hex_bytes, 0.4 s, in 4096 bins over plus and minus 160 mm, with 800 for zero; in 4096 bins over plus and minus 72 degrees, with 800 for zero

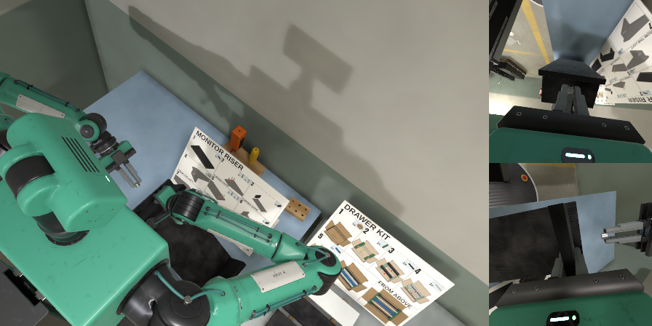R -106 1108 461, -43 82 37, -63 -57 53, 16. L -194 1098 526, 59 62 -51, 66 -2 75, 13. Base. Camera 1378, 12 86 49, 99 -14 0

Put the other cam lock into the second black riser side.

800800800800800800FFF70183FA137F97B27E6FFF800800800
